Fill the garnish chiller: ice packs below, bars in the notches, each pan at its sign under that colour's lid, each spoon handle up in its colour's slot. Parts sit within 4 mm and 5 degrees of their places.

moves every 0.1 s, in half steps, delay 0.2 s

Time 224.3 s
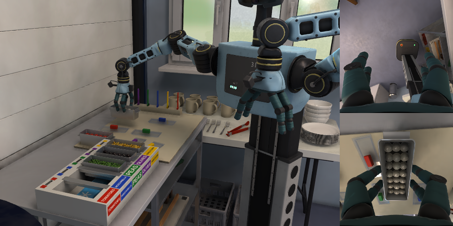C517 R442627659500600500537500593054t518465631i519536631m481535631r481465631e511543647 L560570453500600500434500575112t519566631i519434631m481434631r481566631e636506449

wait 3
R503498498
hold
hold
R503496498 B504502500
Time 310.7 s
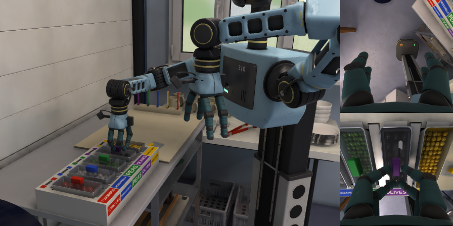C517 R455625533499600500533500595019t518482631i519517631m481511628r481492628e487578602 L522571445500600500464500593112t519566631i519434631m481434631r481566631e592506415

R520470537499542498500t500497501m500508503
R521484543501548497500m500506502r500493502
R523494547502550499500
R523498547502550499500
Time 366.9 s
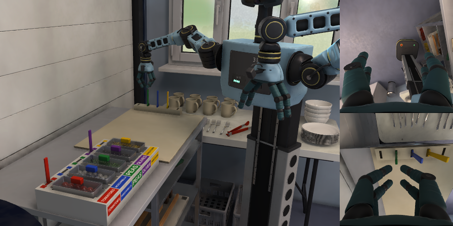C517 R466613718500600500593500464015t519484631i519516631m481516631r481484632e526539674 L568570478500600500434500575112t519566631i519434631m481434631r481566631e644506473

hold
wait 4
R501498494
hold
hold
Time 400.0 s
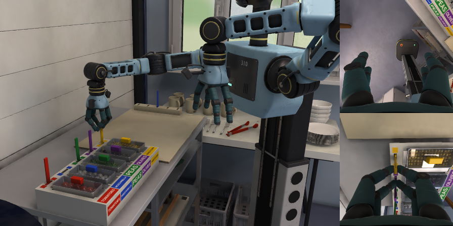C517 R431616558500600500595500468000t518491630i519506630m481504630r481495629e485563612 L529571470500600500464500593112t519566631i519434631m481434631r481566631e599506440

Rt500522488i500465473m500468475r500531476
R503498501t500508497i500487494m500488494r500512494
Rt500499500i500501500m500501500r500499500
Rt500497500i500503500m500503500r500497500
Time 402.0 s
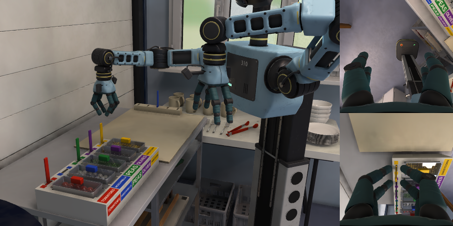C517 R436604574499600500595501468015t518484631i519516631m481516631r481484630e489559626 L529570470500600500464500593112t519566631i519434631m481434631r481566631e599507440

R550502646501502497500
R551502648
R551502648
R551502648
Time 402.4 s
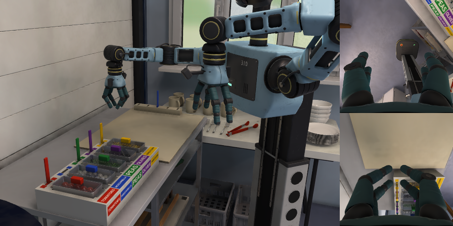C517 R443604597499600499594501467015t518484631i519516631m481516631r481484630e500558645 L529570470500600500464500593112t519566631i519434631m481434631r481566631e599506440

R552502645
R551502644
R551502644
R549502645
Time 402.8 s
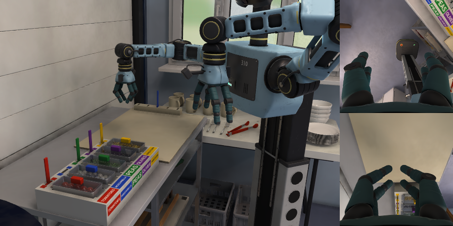C517 R451605620500600499594500467015t518484631i519516631m481516631r481484630e515554659 L529570470500600500464500593112t519566631i519434631m481434631r481566631e599506440

R549502645
R549502645e582478527
R551502644503502501500
R551502644
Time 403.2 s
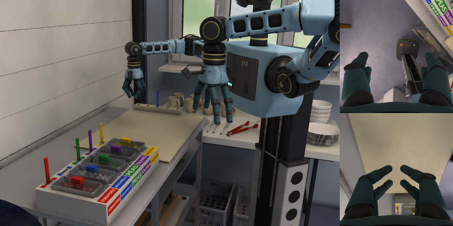C517 R458606643500600499594500467015t518484631i519516631m481516631r481484630e529549666 L529570470500600500464500593112t519566631i519434631m481434631r481566631e599506440

R551502644
R551502644
R551500644
R551502644
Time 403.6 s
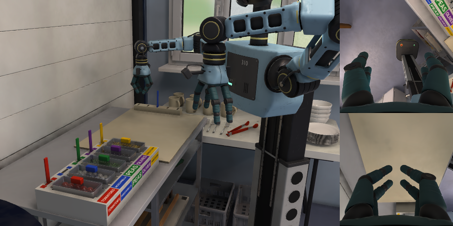C517 R465606666500600500594500466015t518484631i519516631m481516631r481484630e541546669 L529570470500600500464500593112t519566631i519434631m481434631r481566631e599506440

R551502644
R550506642e508508502
R548510636e494508502
R544516622e488512500
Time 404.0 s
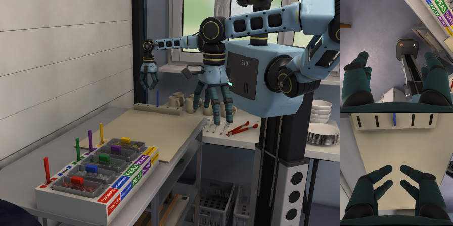C517 R473607689500600499594500466015t518484631i519516631m481516631r481484630e546544669 L529570470500600500464500593112t519566631i519434631m481434631r481566631e599506440

R536522603502502499500
R529526577
R518528550
R510520527503500501500
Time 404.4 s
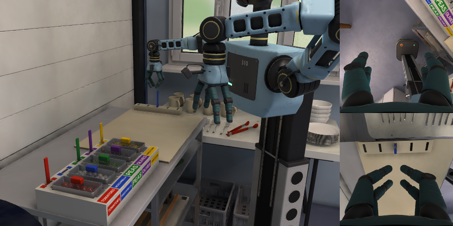C517 R479610708500600499594499465015t518484631i519516631m481516631r481484630e545546669 L529570470500600500464500593112t519566631i519434631m481434631r481566631e599506440

hold
hold
hold
hold
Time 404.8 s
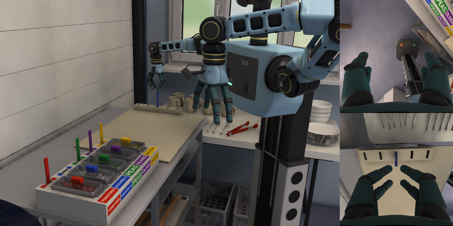C517 R481613713500600500594500465015t518484631i519516631m481516631r481484630e543547669 L529570470500600500464500593112t519566631i519434631m481434631r481566631e599506440

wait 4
R502498496
hold
R502498496
hold
hold
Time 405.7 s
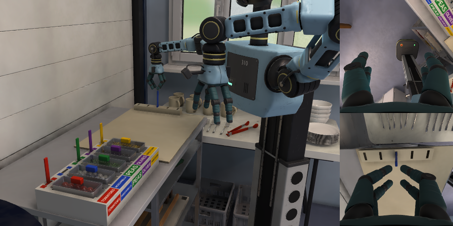C517 R481613713500600500594500465015t518484631i519516631m481516631r481484630e543547669 L529570470500600500464500593112t519566631i519434631m481434631r481566631e599506440

R504500499500498500500
R504500499500496500500
R504502499
R503504501
R502510499500498500500
R502518499
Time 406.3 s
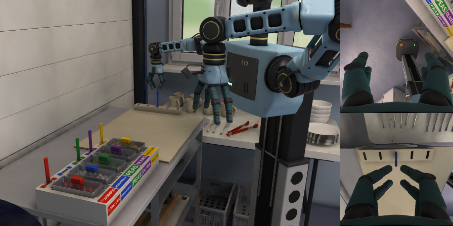C517 R481613713500600500594500467015t518484631i519516631m481516631r481484630e543547669 L529570470500600500464500593112t519566631i519434631m481434631r481566631e599506440

R502526499
R504532499
R504532499
R504528499
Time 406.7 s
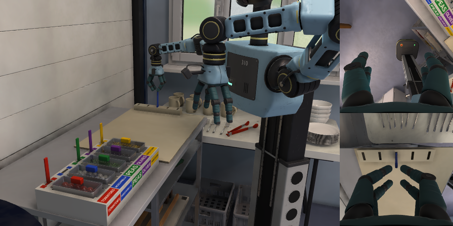C517 R481616713500600500595500467015t518484631i519516631m481516631r481484630e542547669 L529570470500600500464500593112t519566631i519434631m481434631r481566631e599506440

R502518499
R502510499
hold
hold
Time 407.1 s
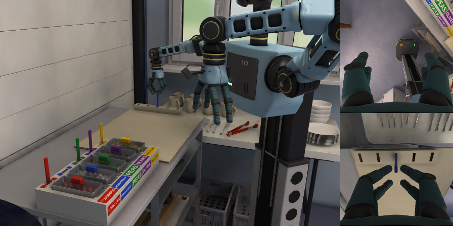C517 R481621713501600500595500467015t518484631i519516631m481516631r481484630e541548669 L529570470500600500464500593112t519566631i519434631m481434631r481566631e599506440

hold
Rt500504500i500496500m500496500r500504500
hold
Rt500505500m500496500
Rt500505500i500496500m500496500r500504500
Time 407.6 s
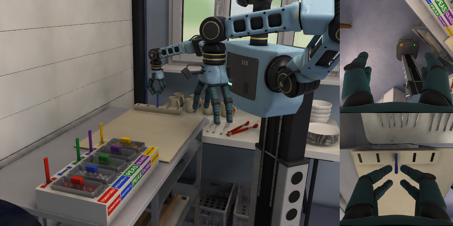C517 R481622713501600500595500467014t518485631i519515631m481516631r481484631e541548669 L529570470500600500464500593112t519566631i519434631m481434631r481566631e599506440

Rt500505500i500496500m500496500
Rt500505500i500496500m500496500r500504500
Rt500499500i500501500m500496500r500504500
Rt500499500m500496501
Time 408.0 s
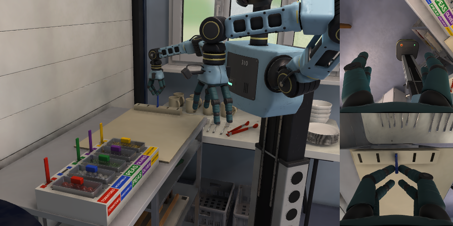C517 R481622713501600500595500467004t518491631i519511631m481511631r481489631e541548669 L529570470500600500464500593112t519566631i519434631m481434631r481566631e599506440

Rm500496501r500504501
Rt500501500i500499500m500498500r500502501
Rt500513494i500480491m500482490r500517491
Rt500525486i500464477m500467475r500533476
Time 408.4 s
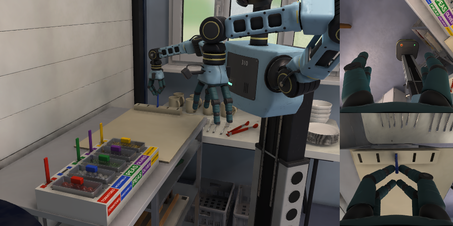C517 R481622713501600500595500467005t518490631i519512631m481507632r481492631e541548669 L529570470500600500464500593112t519566631i519434631m481434631r481566631e599506440

Rt500532477i500456463m500458461r500541461
Rt500530478
R503490498m500460463r500539464
R503476498t500529480r500539464
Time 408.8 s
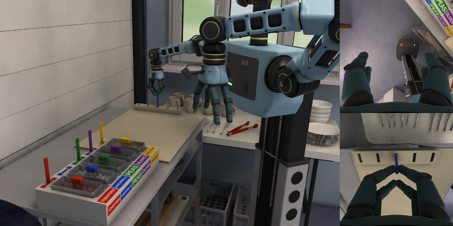C517 R481622713501600500595500467000t518493630i519509630m481505630r481495630e541548669 L529570470500600500464500593112t519566631i519434631m481434631r481566631e599506440

R503458498
R503440498
R503434501
R503438501
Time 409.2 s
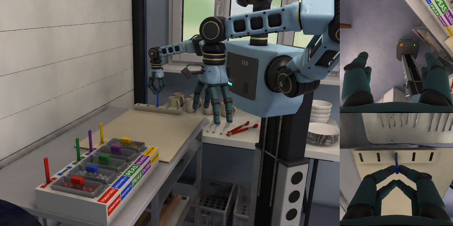C517 R481619713501600500595500467000t518494630i519509631m481505630r481496630e542548669 L529570470500600500464500593112t519566631i519434631m481434631r481566631e599506440

R502454499
hold
hold
hold
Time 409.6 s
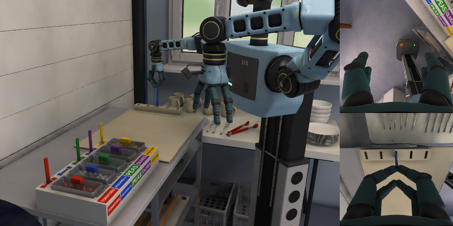C517 R481610713500600500595500467000t518494630i519509631m481505630r481496630e543546669 L529570470500600500464500593112t519566631i519434631m481434631r481566631e599506440

hold
hold
R503492498e504506499
R503486498
R503484498
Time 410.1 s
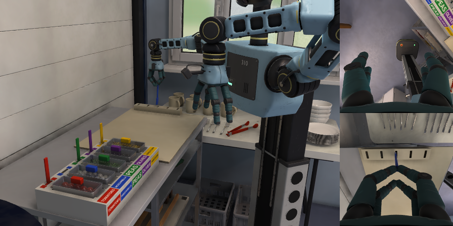C517 R481608713501600500595500467000t518494630i519509631m481505630r481496630e543545669 L529570470500600500464500593112t519566631i519434631m481434631r481566631e599506440

R504484499
R503488501
hold
R502496499
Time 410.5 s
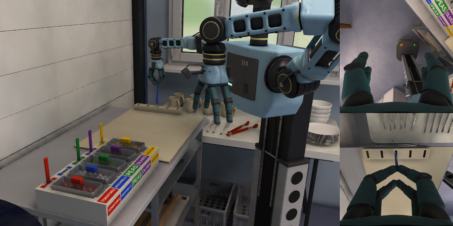C517 R481607713500600500595500467000t518494630i519509631m481505630r481496630e544546669 L529570470500600500464500593112t519566631i519434631m481434631r481566631e599506440

hold
Rt500528481i500457462
hold
B501501501
B506506506
B516516514
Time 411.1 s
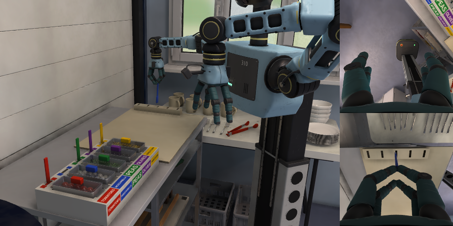C517 R481606713501600500595500467000t518494630i519509631m481505630r481496630e544546669 L529570470500600500464500593112t519566631i519434631m481434631r481566631e599506440

B526527524
B534535531
B538539535
B539540535
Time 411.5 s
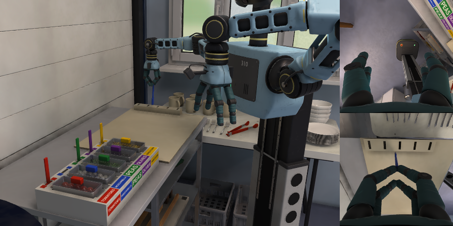C517 R472607702500600499596500471000t518494630i519509631m481505630r481496630e536546659 L530570462500600499460501592112t519566631i519434631m481434631r481566631e601507432

B535536532
B527528526
B517518517
hold
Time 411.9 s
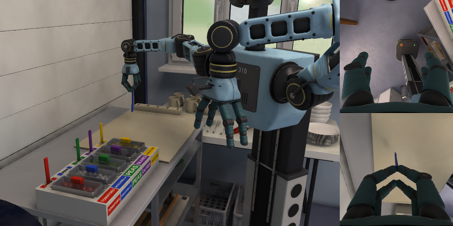C517 R447605665501600501598499481000t518494630i519509631m481505630r481496630e516546632 L530571431500600501451500587112t519566631i519434631m481434631r481566631e604507412

hold
R501504509498500501500
hold
hold
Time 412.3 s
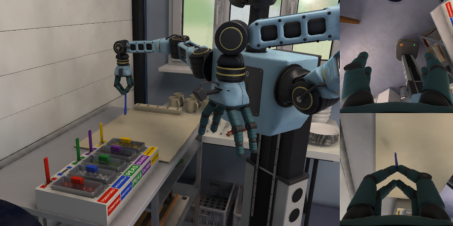C517 R443605655500600501599500484000t518494630i519509631m481505630r481496630e512546624 L532571424500600500448500586112t519566631i519434631m481434631r481566631e606507407

hold
hold
hold
hold
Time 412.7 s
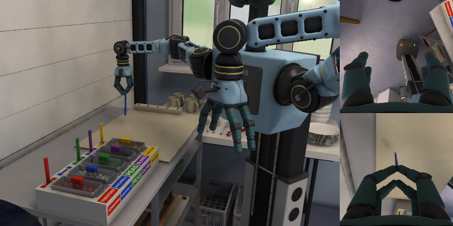C517 R442606656500600500599500484000t518494630i519509631m481505630r481496630e512546624 L531571425500600500449500586112t519566631i519434631m481434631r481566631e606507407

hold
Ri499457461
hold
hold
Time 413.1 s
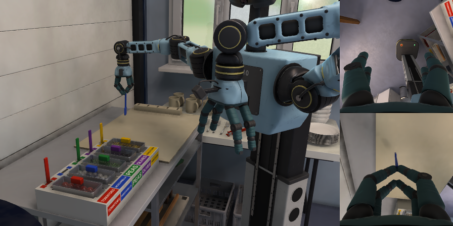C517 R442606656500600500599500484000t518494630i519509631m481505630r481496630e512546624 L531570425500600500449500586112t519566631i519434631m481434631r481566631e605506407

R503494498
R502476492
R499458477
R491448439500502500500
